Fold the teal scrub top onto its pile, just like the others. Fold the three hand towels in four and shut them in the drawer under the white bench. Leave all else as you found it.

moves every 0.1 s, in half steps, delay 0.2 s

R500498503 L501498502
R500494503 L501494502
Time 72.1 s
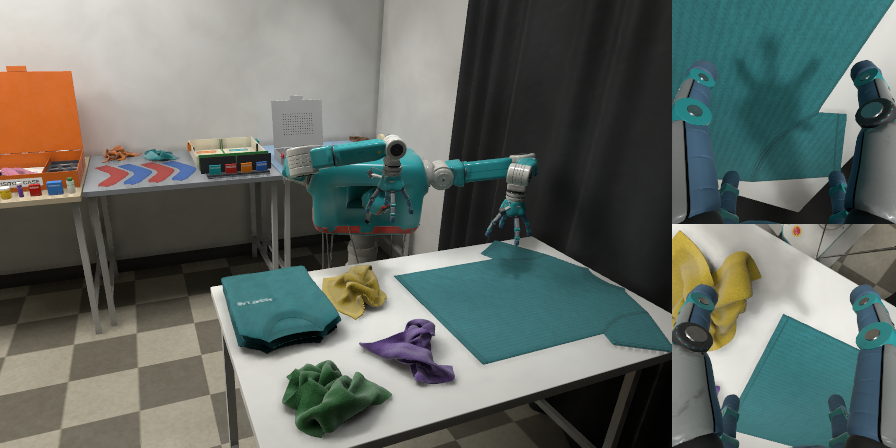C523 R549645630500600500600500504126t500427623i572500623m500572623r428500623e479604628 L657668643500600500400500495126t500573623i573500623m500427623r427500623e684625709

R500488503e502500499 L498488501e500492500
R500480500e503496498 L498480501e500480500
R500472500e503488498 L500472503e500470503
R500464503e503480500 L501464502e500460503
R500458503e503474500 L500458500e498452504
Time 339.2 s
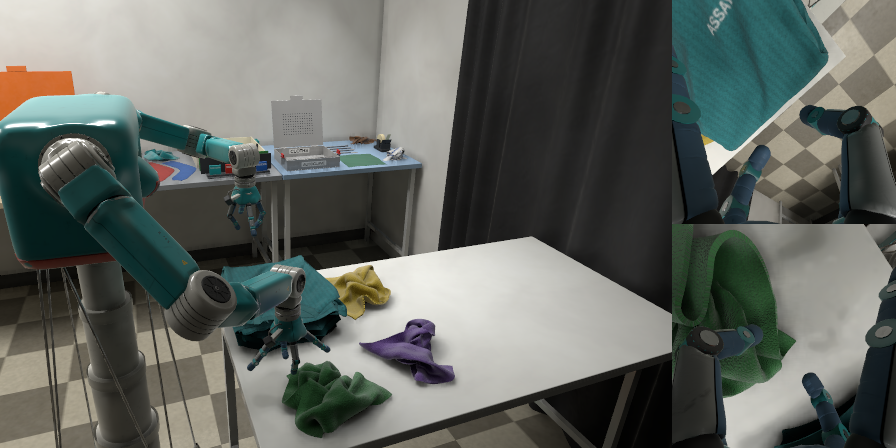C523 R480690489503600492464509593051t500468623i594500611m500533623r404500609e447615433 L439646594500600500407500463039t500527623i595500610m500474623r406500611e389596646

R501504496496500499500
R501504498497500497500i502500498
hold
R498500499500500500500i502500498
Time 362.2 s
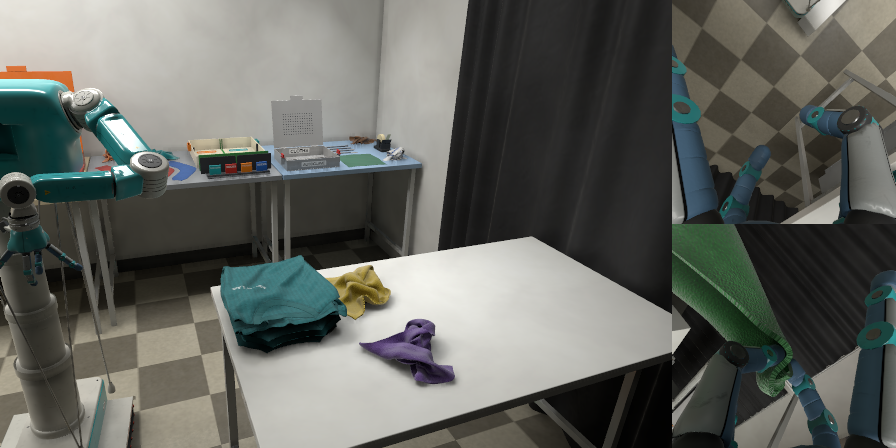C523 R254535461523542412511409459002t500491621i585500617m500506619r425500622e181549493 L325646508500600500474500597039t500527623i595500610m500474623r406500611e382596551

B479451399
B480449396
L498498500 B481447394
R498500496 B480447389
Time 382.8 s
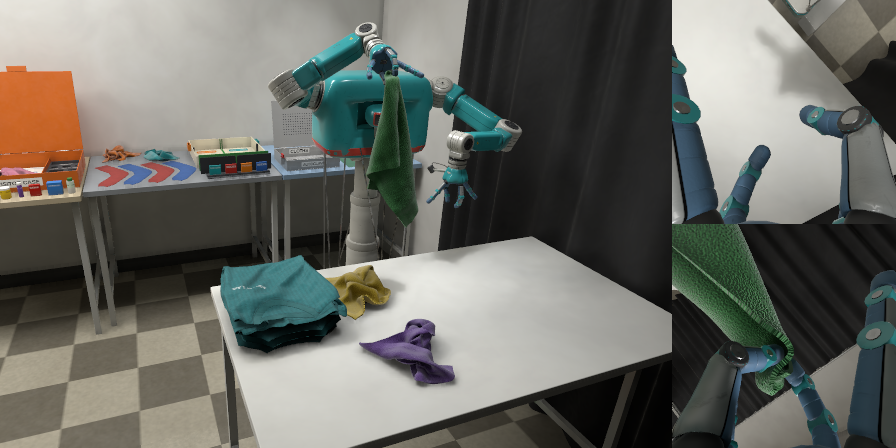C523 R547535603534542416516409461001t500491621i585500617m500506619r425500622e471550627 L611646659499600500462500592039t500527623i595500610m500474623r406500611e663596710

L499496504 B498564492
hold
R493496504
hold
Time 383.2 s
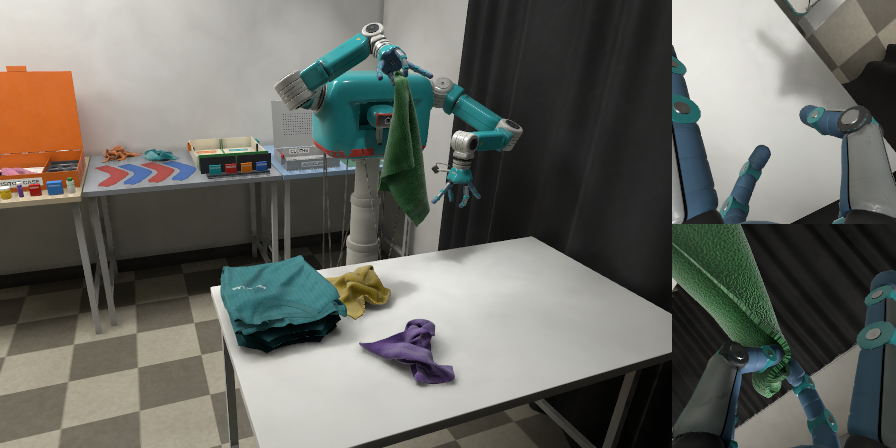C523 R542535603530542414514409461001t500491621i585500617m500506619r425500622e467550630 L608646656499600500466500594039t500527623i595500610m500474623r406500611e662596705

hold
hold
hold
R490496499
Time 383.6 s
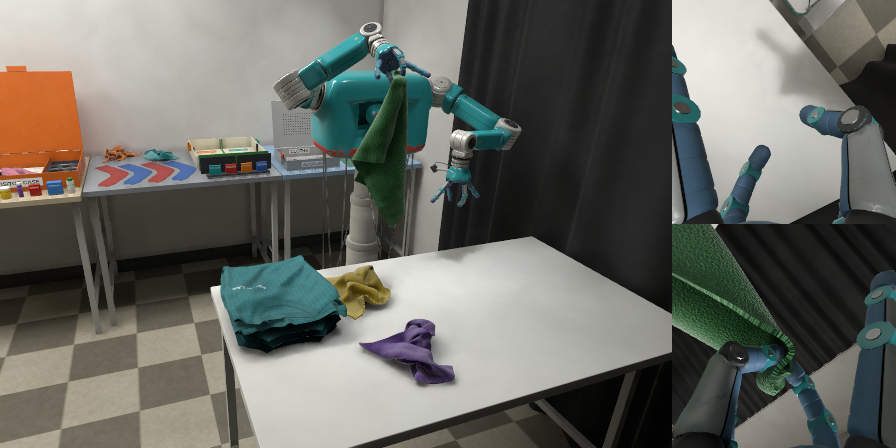C523 R552535604537542417518409462001t500491621i585500617m500506619r425500622e475550624 L614646662499600500459500591039t500527623i595500610m500474623r406500611e664596714

hold
R500494510
hold
R505500495 L505500497 B500500494
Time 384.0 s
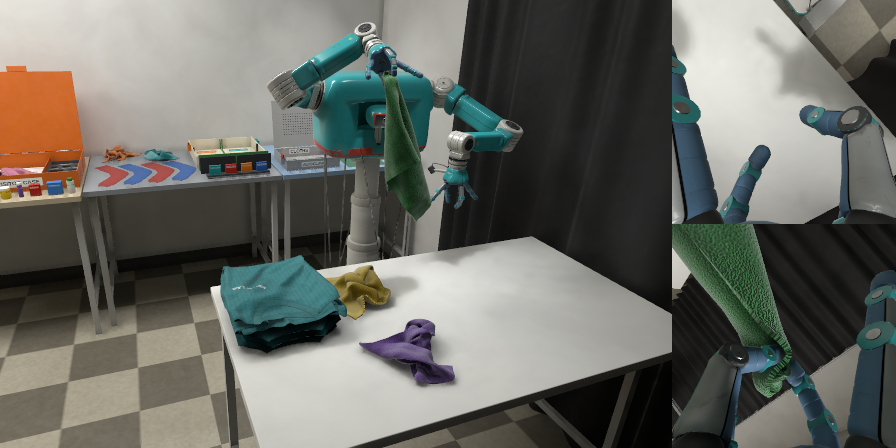C523 R542535604531542415515409461001t500491621i585500617m500506619r425500622e469550629 L609645658500600500465500594039t500527623i595500610m500474623r406500611e663596708

B506501477
B520499490
B535499511
R520502489 B542497501
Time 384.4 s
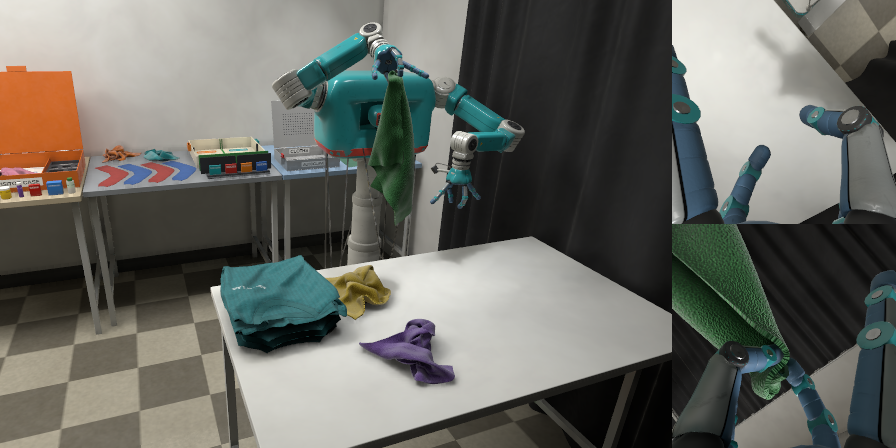C523 R545535602533541415515409461001t500491621i585500617m500506619r425500622e473550624 L611645657500600500463500593039t500527623i595500610m500474623r406500611e665596706

L503502490 B540497504
B530497507
B515498506
hold
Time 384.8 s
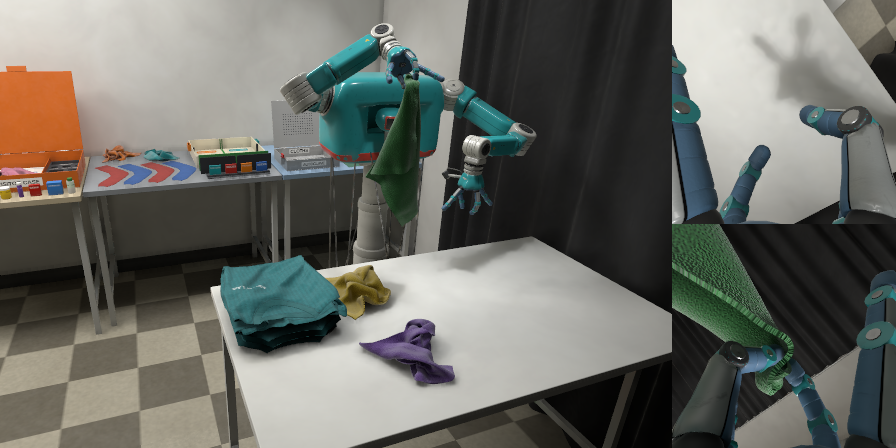C523 R555536582534543416516410461001t500491621i585500617m500506619r425500622e479550609 L619646639499600501462499592039t500527623i595500610m500474623r406500611e671596692

hold
hold
hold
hold
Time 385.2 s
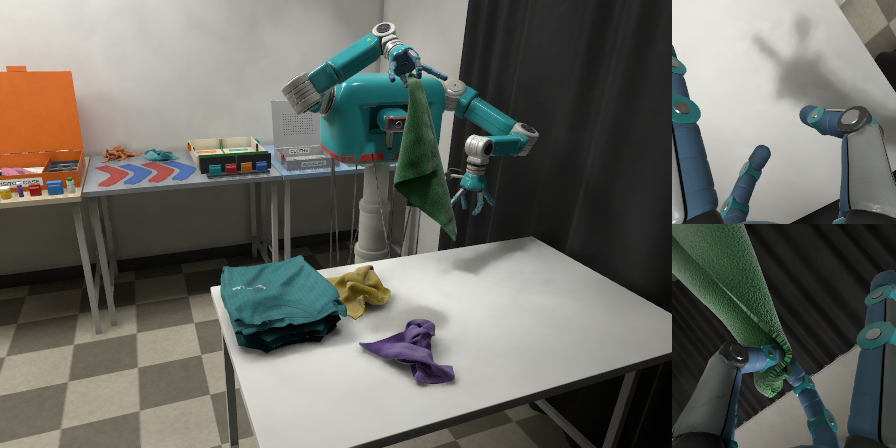C523 R555535585534542416516409462001t500491621i585500617m500506619r425500622e479550607 L620645641500600500462500592039t500527623i595500610m500474623r406500611e671596691

hold
hold
hold
hold
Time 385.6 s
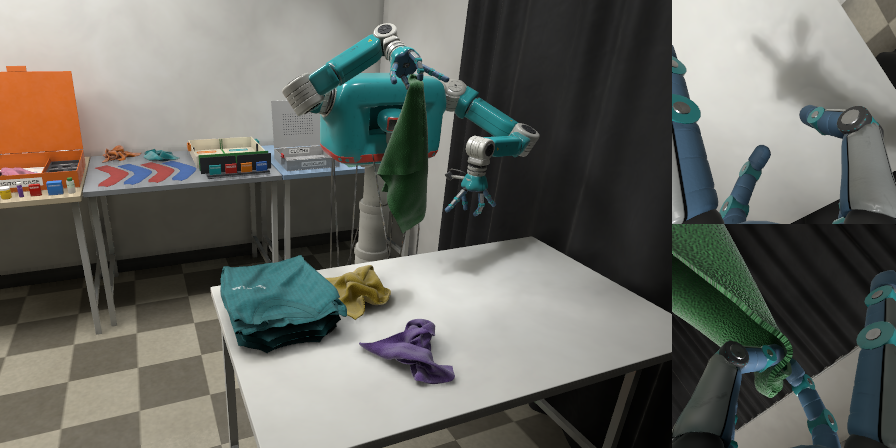C523 R556535585535542416516409462001t500491621i585500617m500506619r425500622e480550607 L620645641500600500461500592039t500527623i595500610m500474623r406500611e671596691

B500500500
E500510
E500531
E500550
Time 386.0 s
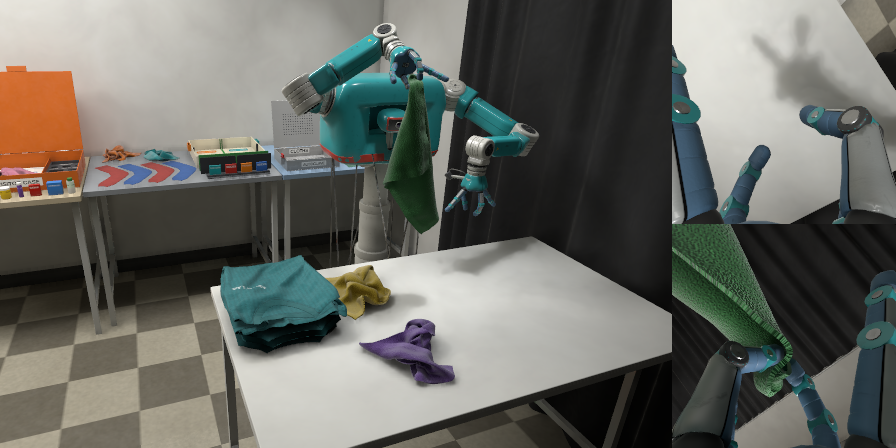C523 R556535584535542416516409461001t500491621i585500617m500506619r425500622e480550607 L620646640499600500461500592039t500527623i595500610m500474623r406500611e671596691

E500552
E500536
R499496504
hold
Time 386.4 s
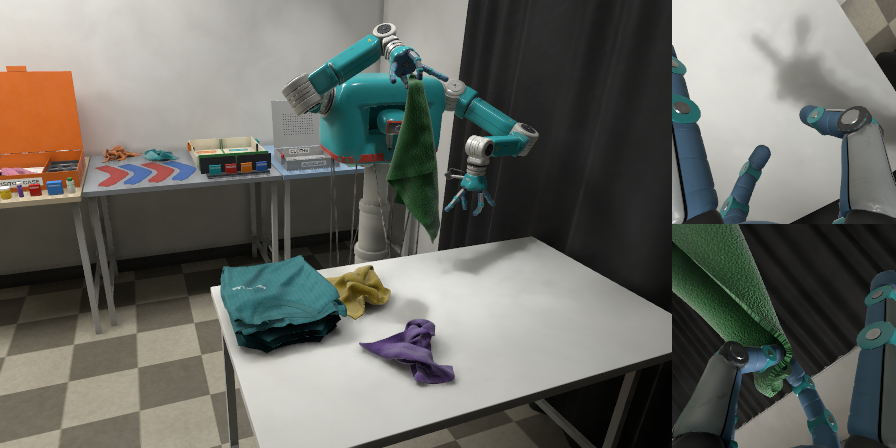C523 R556535584535542416516409461001t500491621i585500617m500506619r425500622e480550607 L620646640499600500461500592039t500527623i595500610m500474623r406500611e671596691

hold
hold
hold
hold
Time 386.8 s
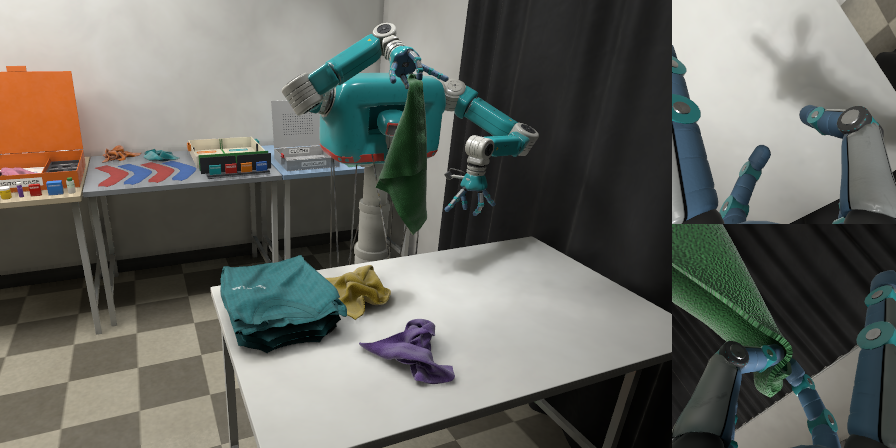C523 R556535584535542416516409461001t500491621i585500617m500506619r425500622e480550607 L620646640500600500461500592039t500527623i595500610m500474623r406500611e671596691

hold
hold
hold
hold
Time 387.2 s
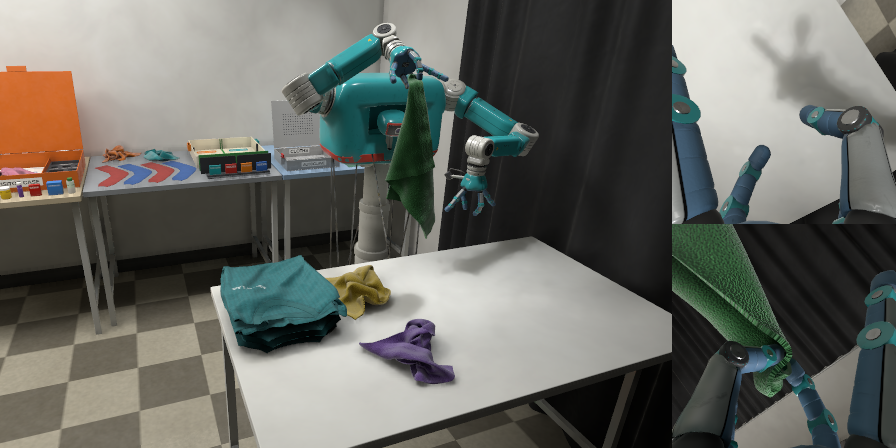C523 R556535584535542416516409461001t500491621i585500617m500506619r425500622e480550607 L620646640500600500461500592039t500527623i595500610m500474623r406500611e671596691

hold
hold
hold
hold
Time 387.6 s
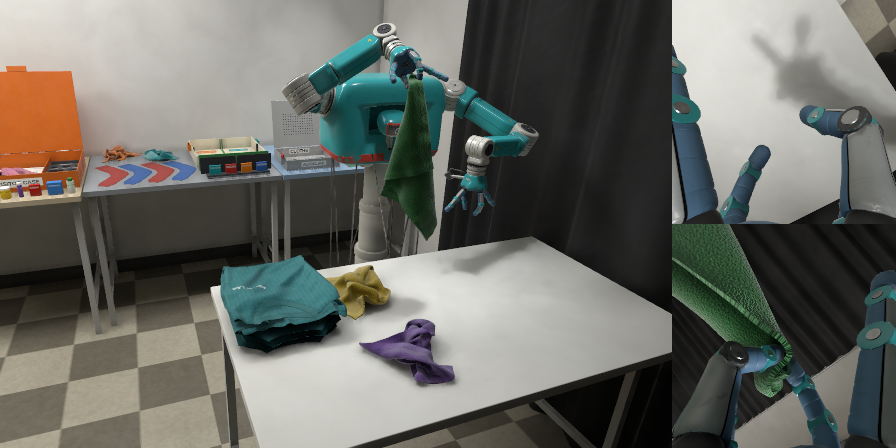C523 R556535584535542416516409461001t500491621i585500617m500506619r425500622e480550607 L620646640500600500461500592039t500527623i595500610m500474623r406500611e671596691

hold
hold
hold
hold
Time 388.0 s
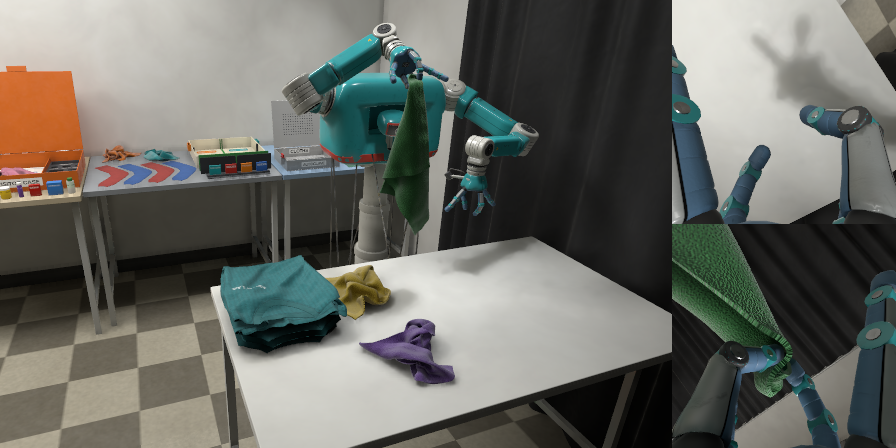C523 R556535584535542416516409461001t500491621i585500617m500506619r425500622e480550607 L620646640500600500461500592039t500527623i595500610m500474623r406500611e671596691

hold
hold
hold
hold
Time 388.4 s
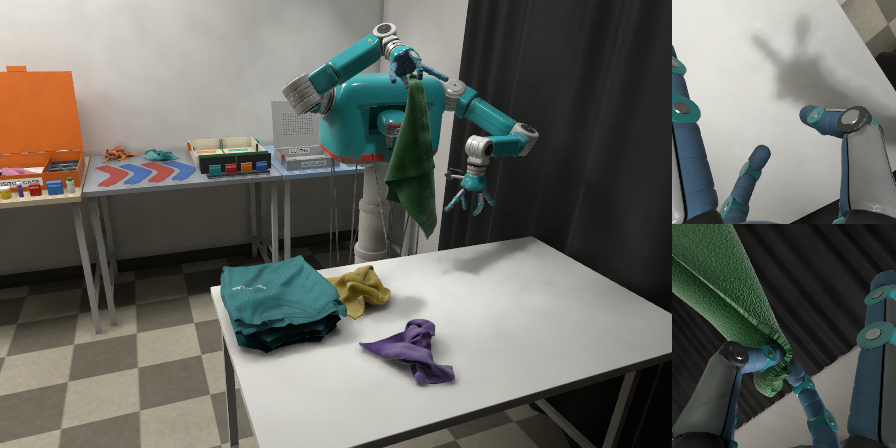C523 R556535584535542416516409461001t500491621i585500617m500506619r425500622e480550607 L620646640500600500461500592039t500527623i595500610m500474623r406500611e671596691

hold
hold
hold
hold
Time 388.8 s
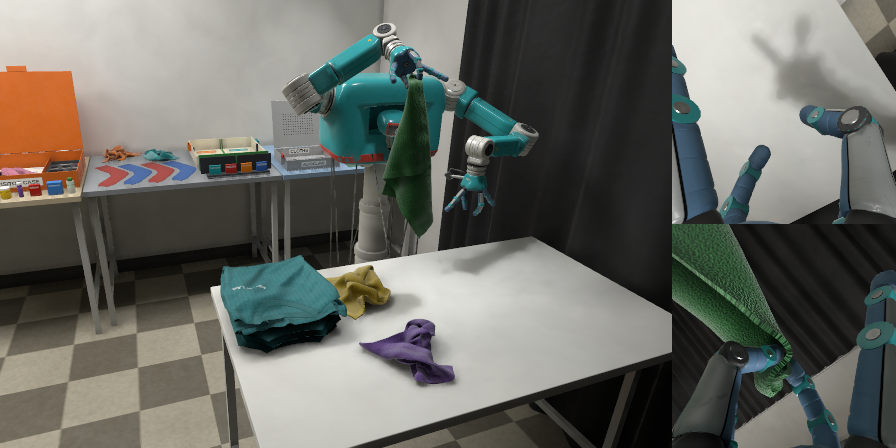C523 R556535584535542416516409461001t500491621i585500617m500506619r425500622e480550607 L620646640500600500461500592039t500527623i595500610m500474623r406500611e671596691

hold
hold
hold
hold
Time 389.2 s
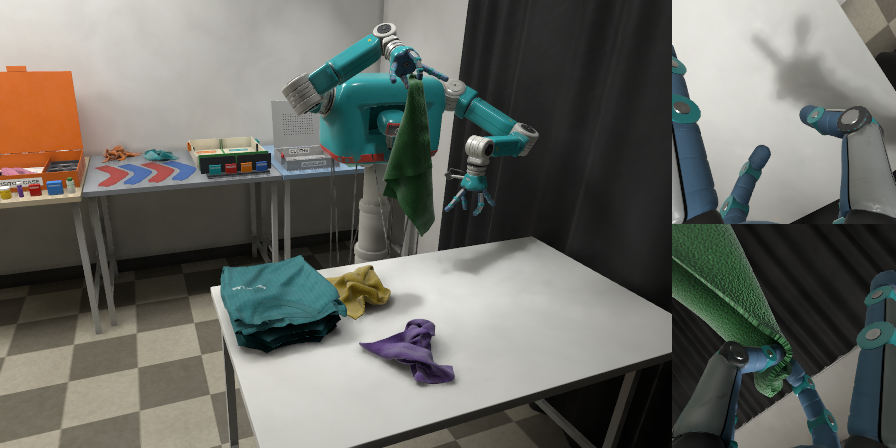C523 R556535584535542416516409461001t500491621i585500617m500506619r425500622e480550607 L620646640500600500461500592039t500527623i595500610m500474623r406500611e671596691

hold
hold
hold
hold
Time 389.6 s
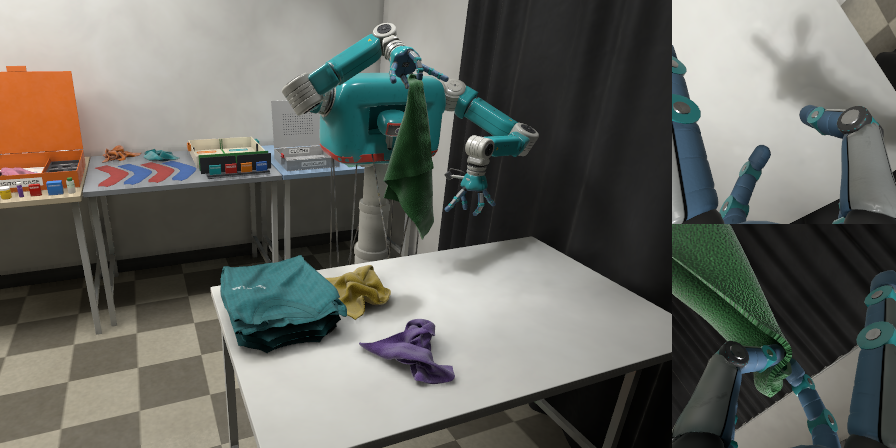C523 R556535584535542416516409461001t500491621i585500617m500506619r425500622e480550607 L620646640500600500461500592039t500527623i595500610m500474623r406500611e671596691

hold
hold
hold
hold
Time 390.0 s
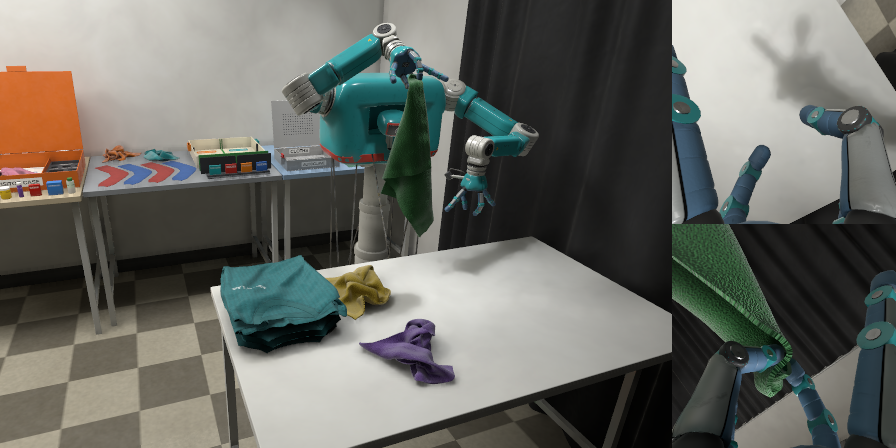C523 R556535584535542416516409461001t500491621i585500617m500506619r425500622e480550607 L620646640500600500461500592039t500527623i595500610m500474623r406500611e671596691

hold
hold
hold
hold
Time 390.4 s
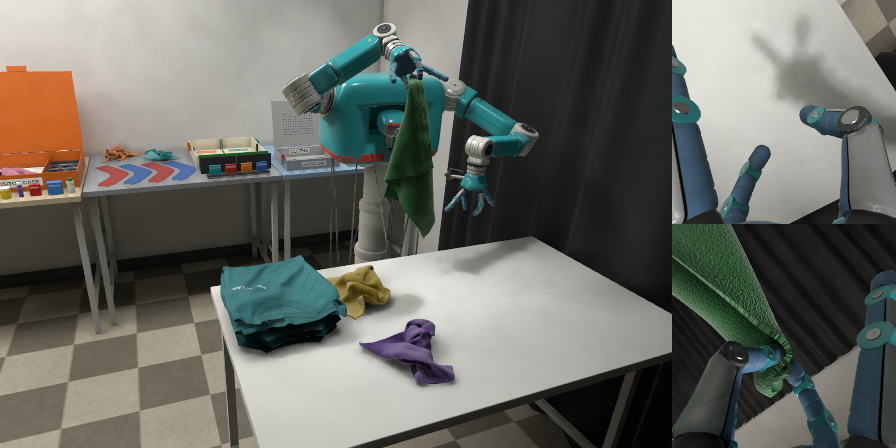C523 R556535584535542416516409461001t500491621i585500617m500506619r425500622e480550607 L620646640500600500461500592039t500527623i595500610m500474623r406500611e671596691

hold
hold
hold
hold
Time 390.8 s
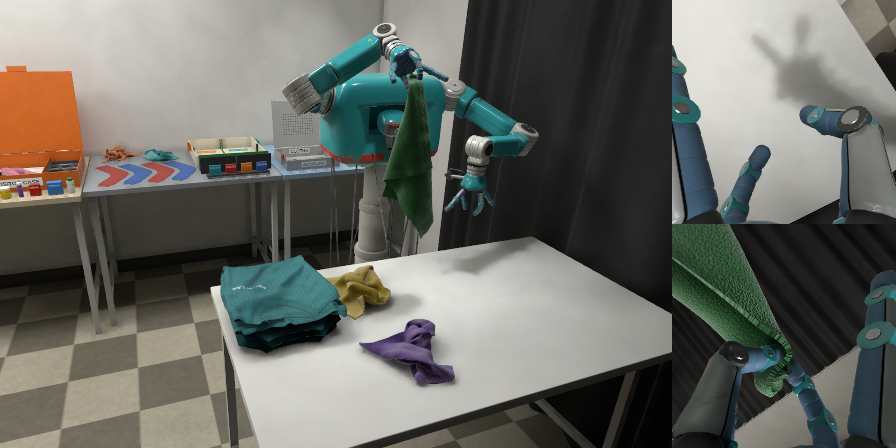C523 R556535584535542416516409461001t500491621i585500617m500506619r425500622e480550607 L620646640500600500461500592039t500527623i595500610m500474623r406500611e671596691

hold
hold
hold
R501498502502502499500 L499496502498498501500t500503500m500497500
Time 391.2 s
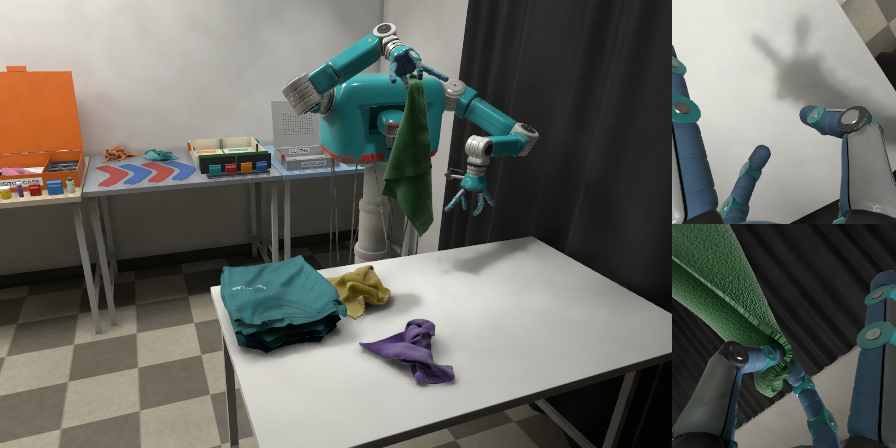C523 R556535584535542416516409461001t500491621i585500617m500506619r425500622e480550607 L620646640500600500461500592039t500527623i595500610m500474623r406500611e671596691

R503498503505504495500e499488502 L499496504493496502500t500511500m500489500
R507498504508506492500e497480503 L499496504488494505500t500512500m500487500
R509500507511508489500e501476504 L497496503483492508500m500490500
R510502507516508486500e501478504 L495494503481488509500
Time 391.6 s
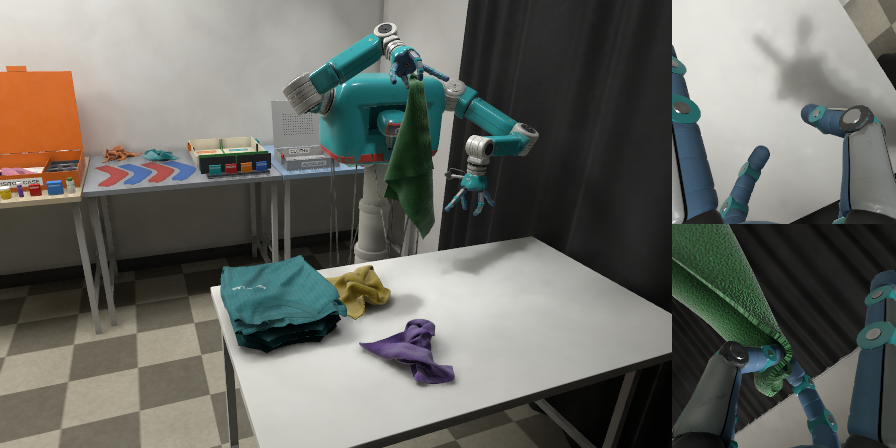C523 R557535584534544417512410458001t500491621i585500617m500506619r425500622e480547608 L620645640498600495459503591055t500535623i595500610m500466623r406500611e673596694

R511502505519510484500e503476505 L495494503479488509500
R512502503519510484500e505482504 L493496502477488508500
R513502506517510484500e510488503 L493496502476488510500
R515504506517512484500e510488503 L493496502478486511500
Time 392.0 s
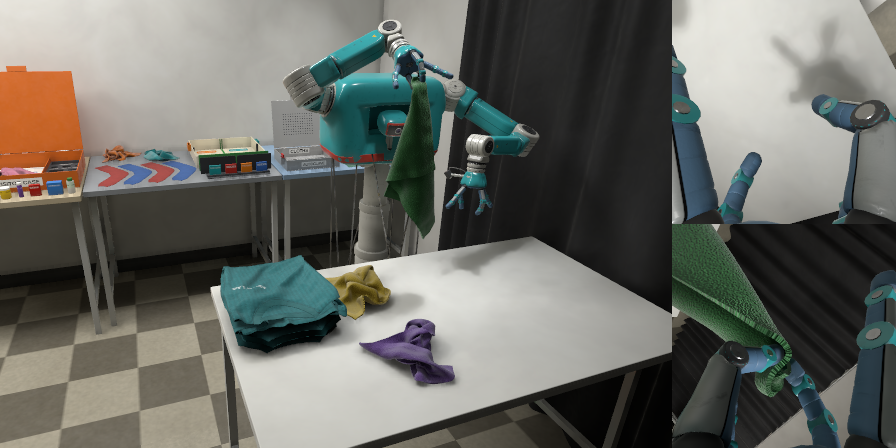C523 R559536585533550420501415447001t500491621i585500617m500505618r425500622e481543608 L619645640493598482452513587064t500539623i595500610m500461623r406500611e675599700

R515504506519512484500e510486503 L493494502478486511500
R513504506519510484500e510494501 L493494502476488510500
R511504505519510484500e513502499 L493496502477488508500
R512504503519512484500 L491496502479486509500
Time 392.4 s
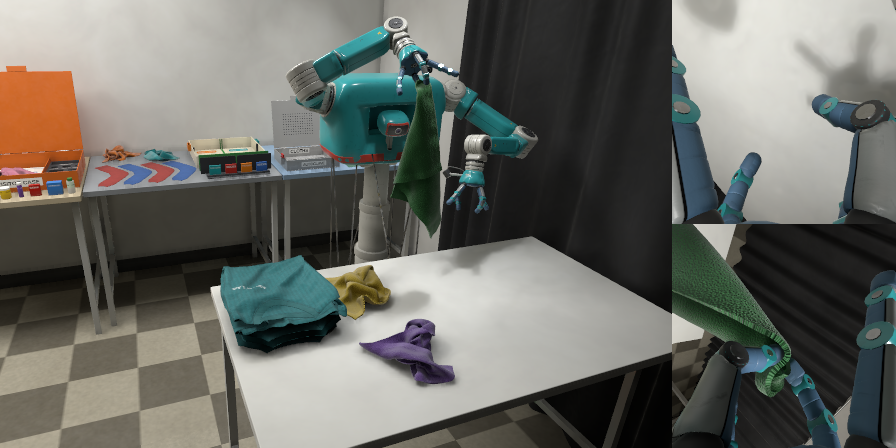C523 R562538586533557424487424437001t500491621i585500617m500505618r425500622e483540609 L618644640489593465442523578064t500539623i595500610m500461623r406500611e677603708

R513504504517512482500 L489496501478486511500
R513504506517510482500e508500500 L489496501478488511500
R513504506519510484500e501488502 L491496502476488510500
R511504505519512484500e506492502 L489496501476488510500
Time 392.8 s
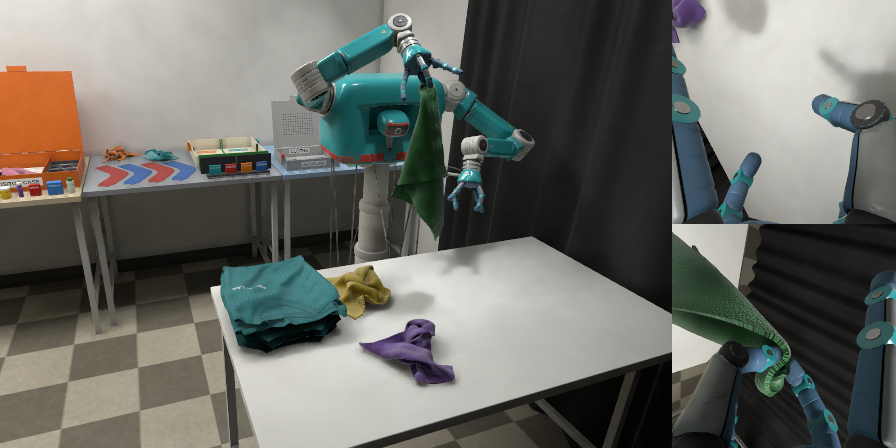C523 R566540586535563431471437428001t500491621i585500617m500505618r425500622e486541609 L616644639487584447432531566064t500539623i595500610m500461623r406500611e677608715

R513504504517512484500 L489496503479488509500
R513506504517510484500m500478483 L489496501479486509500
R513506504519510484500 L490496499476486510500
R512506503519512484500 L489496501476488512500
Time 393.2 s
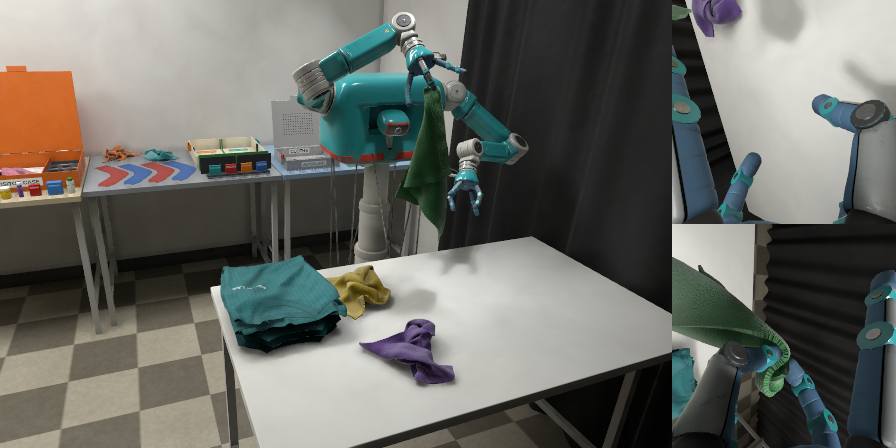C523 R568541587536568436460449424001t500491621i585500617m500505618r425500622e488541609 L614643639487574434425536556064t500539623i595500610m500461623r406500611e674614723

R513506506518514486500 L489496501478490512500
R515506506517518490500 L490498499479494515500
R513506504517520492500 L488498499481496517500
R515506504517518492500e515490504 L488498499481496517500
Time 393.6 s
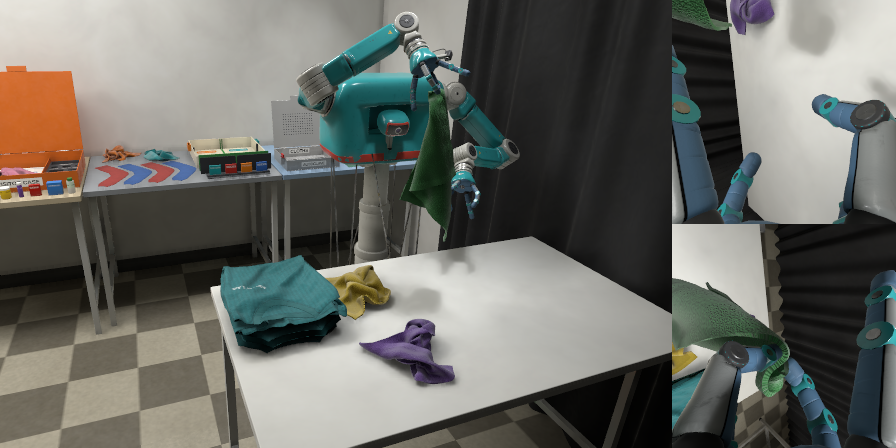C523 R571544588538572442448465422001t500491621i585500617m500505618r425500622e492543609 L612643638487561422418537543064t500539623i595500610m500461623r406500611e669621731

R513506506517518490500e507480506 L488496499481494517500
R511506505517520490500 L485496500479496517500
R513506504517520490500 L484496500479496517500e468524539
R515508504519520493500 L484498498480496519500
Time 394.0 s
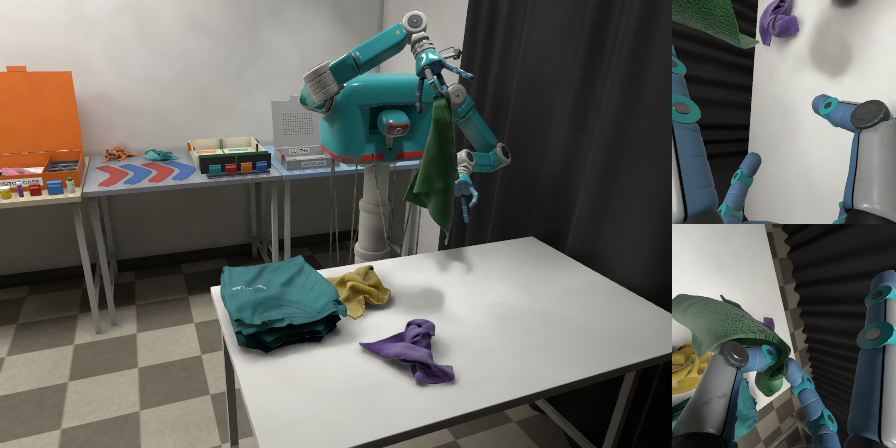C523 R574546588534577447435478427001t500490621i585500617m500504618r425500622e495540610 L609642638482547414412532535064t500539623i595500610m500461623r406500611e664627740

R513510504519520493500 L485498496480496519500
R513510504517518492500 L484498498481494517500
R513508504517518492500 L482496497481494517500
R513508506517520490500 L482496497479496517500
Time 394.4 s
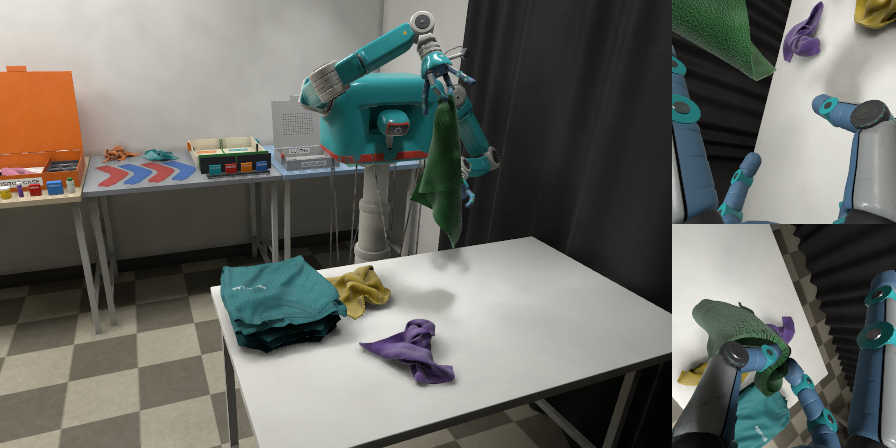C523 R578549589531583453423493437000t500490621i585500617m500504618r425500622e500541610 L605642636480529406407523527064t500539623i595500610m500461623r406500611e654633748

R513510504517520490500 L483498495479496517500
R513510504517520492500 L480498497481496517500
R513508504517518492500 L480496497481496517500
R513508506517518492500 L482498497480494519500
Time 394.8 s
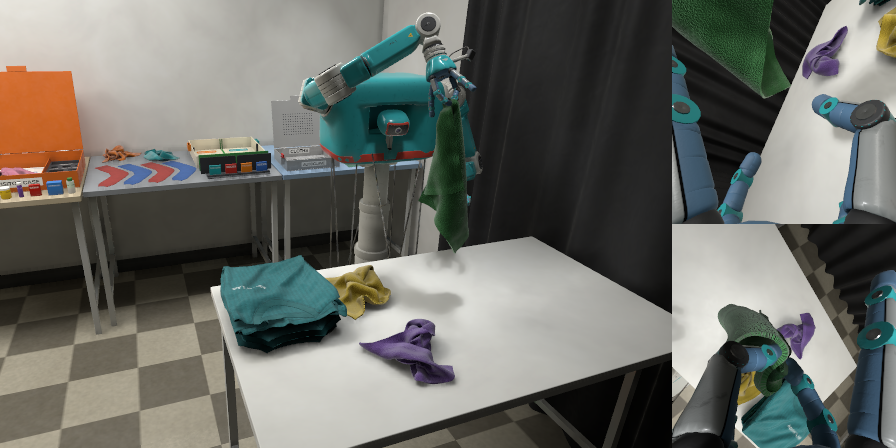C523 R580551589530586459415505447000t500490621i585500617m500504618r425500622e504543611 L602642635480514403404516522064t500539623i595500610m500461623r406500611e639639754

R513512504517518492500 L480498497481494517500
R512510503517518492500 L480498497481496516500
R512508503514516494500 L485498496484498514500
R508504502510512494500 L488498497489498511500
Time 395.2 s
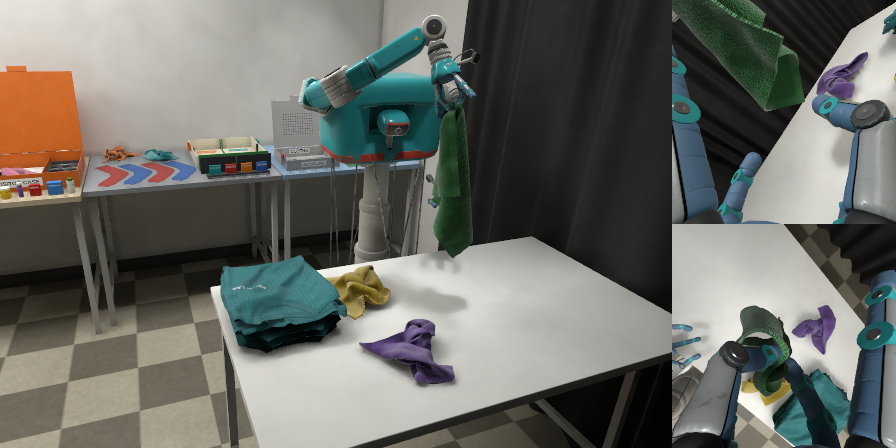C523 R583554590530589466410515460000t500490621i585500617m500504618r425500622e507545611 L597641634483497402402506517064t500539623i595500610m500461623r406500611e620642758

R505502504507508496500 L492496498492498506500
L496496501495498503500
L498498501
hold
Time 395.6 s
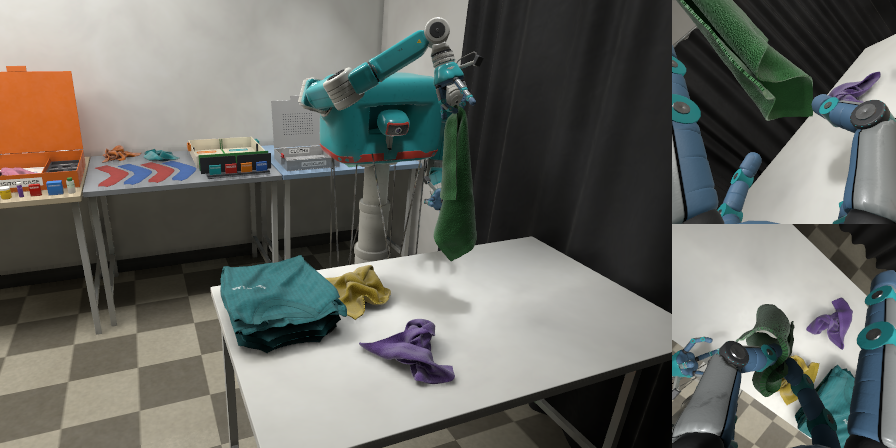C523 R585555591530591471407521469000t500490621i585500617m500504618r425500622e509546612 L595641634485488402401500515064t500539623i595500610m500461623r406500611e611642758

hold
R500498500
hold
hold
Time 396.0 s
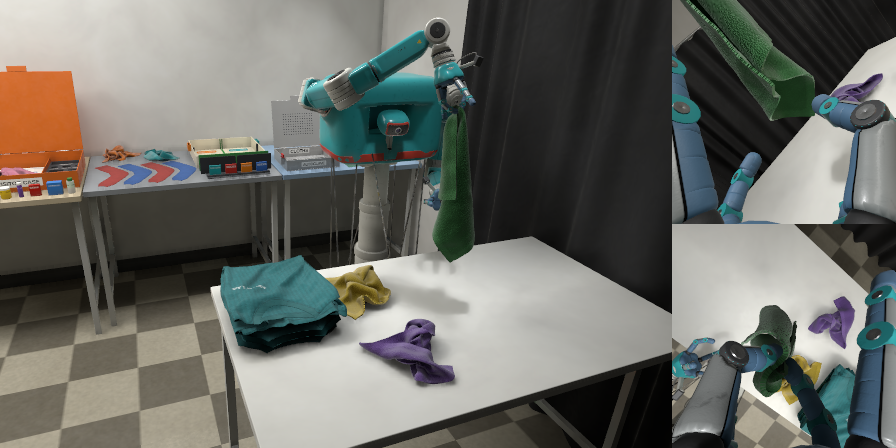C523 R585555591530591471407521469000t500490621i585500617m500504618r425500622e509546611 L595641634485488402401500515064t500539623i595500610m500461623r406500611e611642758

hold
hold
hold
hold
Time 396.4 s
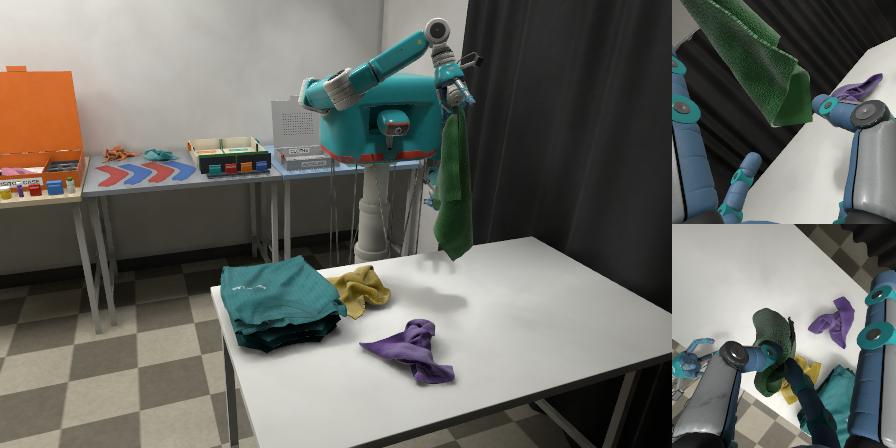C523 R585556590530591471407521469000t500490621i585500617m500504618r425500622e509546612 L595641634485488402401500515064t500539623i595500610m500461623r406500611e611642758

hold
hold
hold
hold
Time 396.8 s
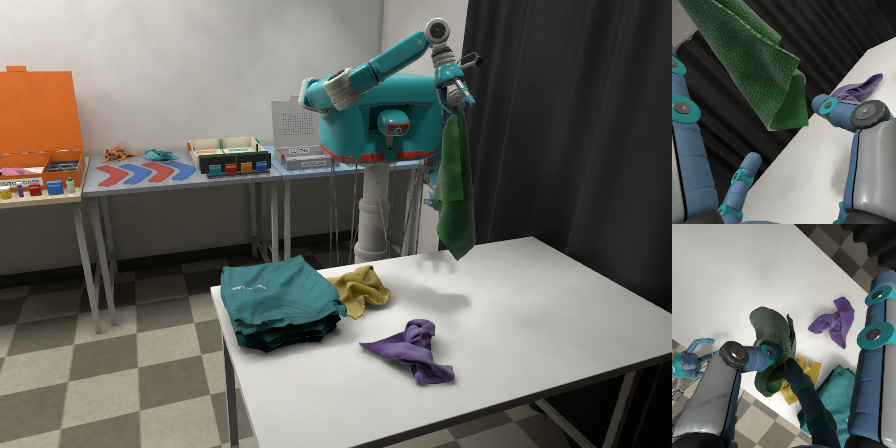C523 R585556590530591471407521469000t500490621i585500617m500504618r425500622e509546612 L595641634485488402401500515064t500539623i595500610m500461623r406500611e611642758

hold
hold
hold
hold
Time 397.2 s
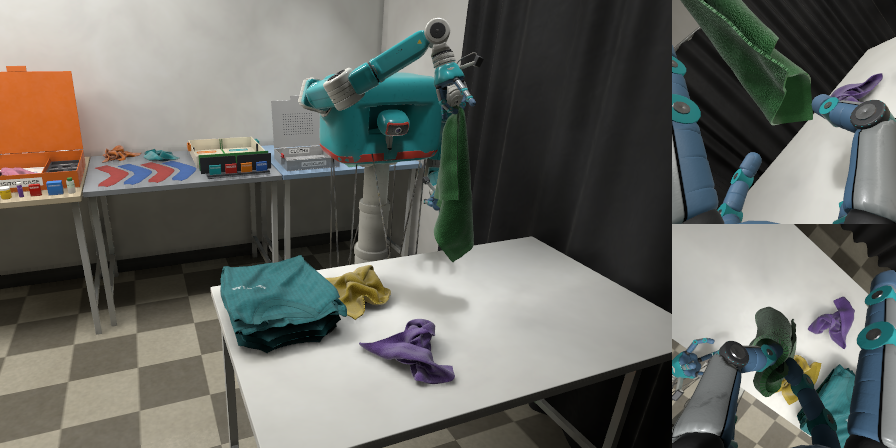C523 R585556590530591471407521469000t500490621i585500617m500504618r425500622e509546612 L595641634485488402401500515064t500539623i595500610m500461623r406500611e611642758

hold
hold
hold
hold
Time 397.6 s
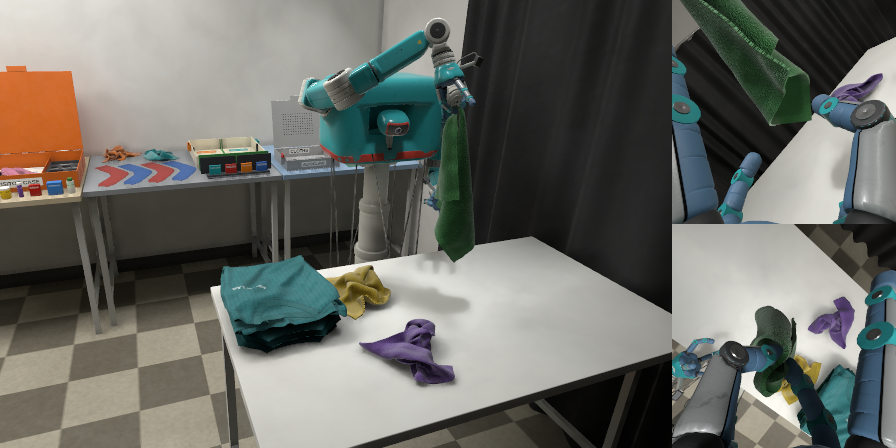C523 R585556590530591471407521469000t500490621i585500617m500504618r425500622e509546612 L595641634485488402401500515064t500539623i595500610m500461623r406500611e611642758

hold
hold
hold
hold
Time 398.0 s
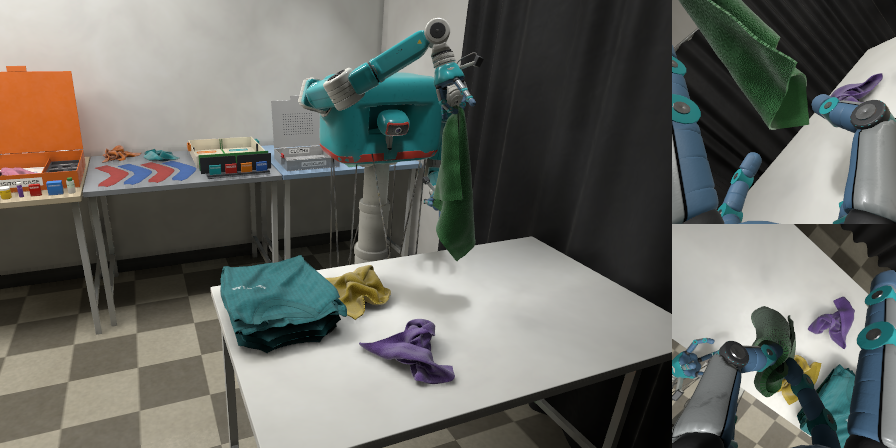C523 R585556590530591471407521469000t500490621i585500617m500504618r425500622e509546612 L595641634485488402401500515064t500539623i595500610m500461623r406500611e611642758

hold
hold
hold
hold
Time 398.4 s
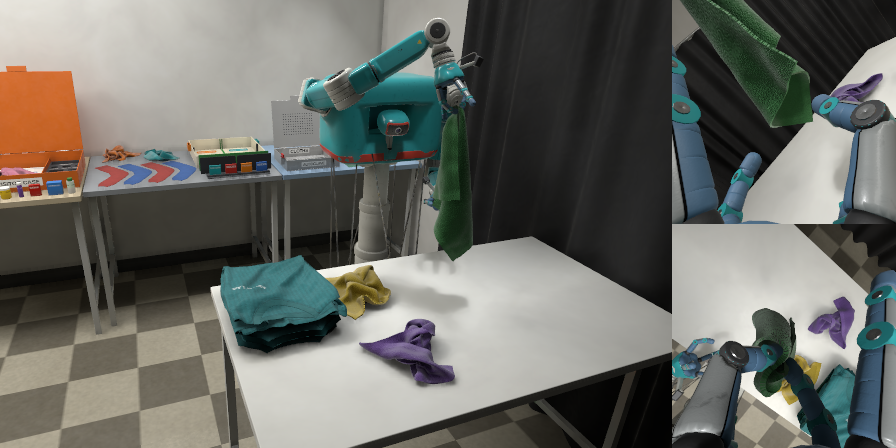C523 R585556590530591471407521469000t500490621i585500617m500504618r425500622e509546612 L595641634485488402401500515064t500539623i595500610m500461623r406500611e611642758

hold
hold
hold
hold
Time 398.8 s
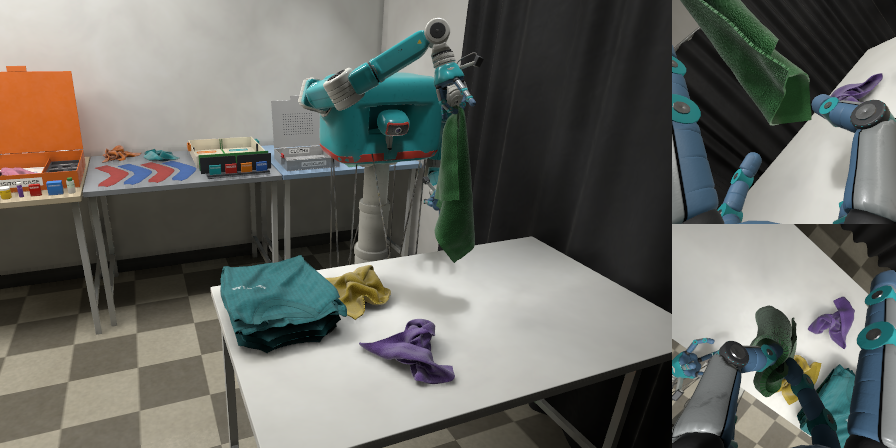C523 R585556590530591471407521469000t500490621i585500617m500504618r425500622e509546612 L595641634485488402401500515064t500539623i595500610m500461623r406500611e611642758

hold
hold
hold
hold
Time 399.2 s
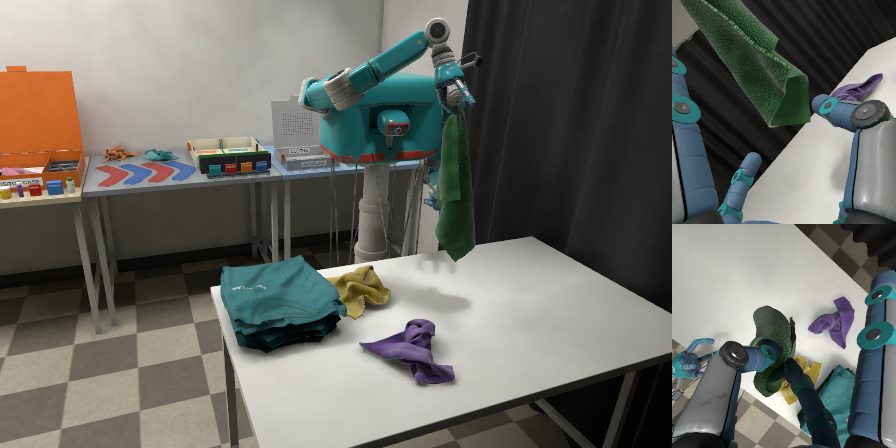C523 R585556590530591471407521469000t500490621i585500617m500504618r425500622e509546612 L595641634485488402401500515064t500539623i595500610m500461623r406500611e611642758

hold
hold
hold
hold
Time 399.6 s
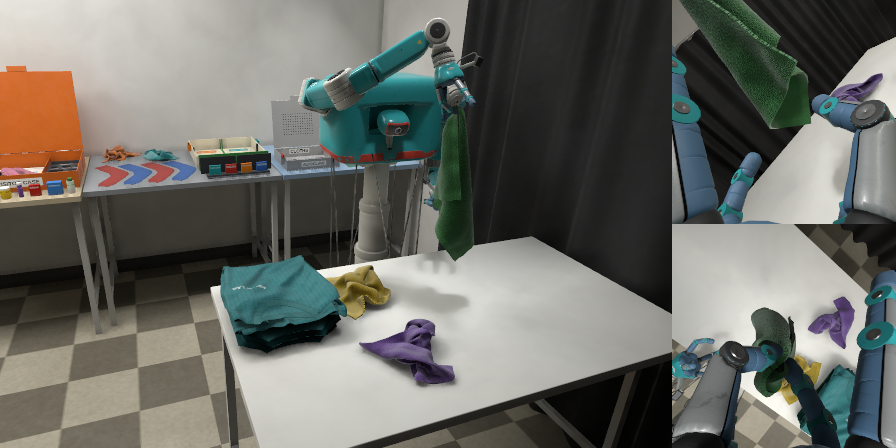C523 R585556590530591471407521469000t500490621i585500617m500504618r425500622e509546612 L595641634485488402401500515064t500539623i595500610m500461623r406500611e611642758

hold
hold
hold
hold
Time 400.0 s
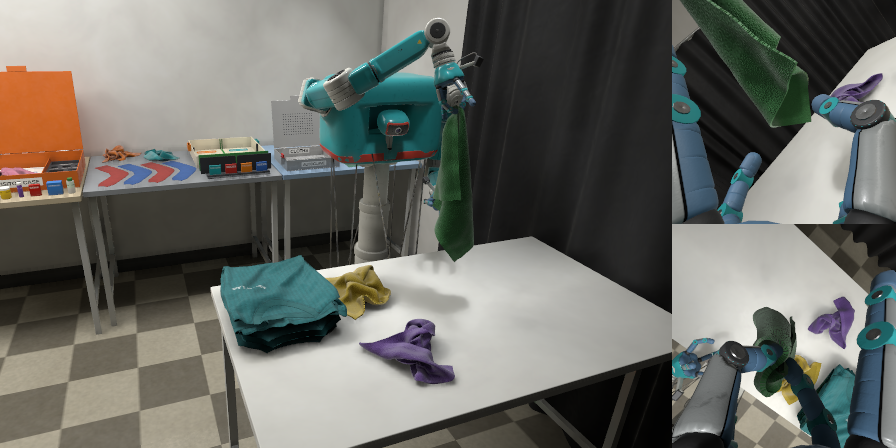C523 R585556590530591471407521469000t500490621i585500617m500504618r425500622e509546612 L595641634485488402401500515064t500539623i595500610m500461623r406500611e611642758

hold
hold
hold
hold
